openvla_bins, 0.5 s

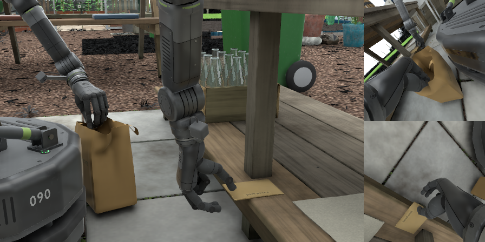R 83 154 840, 75 56 35, -62 78 7, 36, tips 15 21 125, 24 72 126, 6 73 126, -10 40 66, -21 39 60. L -263 10 1189, 21 98 0, -57 12 81, 0, tips 13 -40 124, 21 -46 124, 4 -47 125, -12 -47 122, -27 -49 109. Camera 550, -1 -96 -28

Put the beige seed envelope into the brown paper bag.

150 126 138 128 128 128 62 128 133 128 127 122 128 128 122 128 128 128 128 128 128 128 128 128 128 128 128 128 0 128 128 128 128 128 128 128 128 128 128 128 128 128 128 128
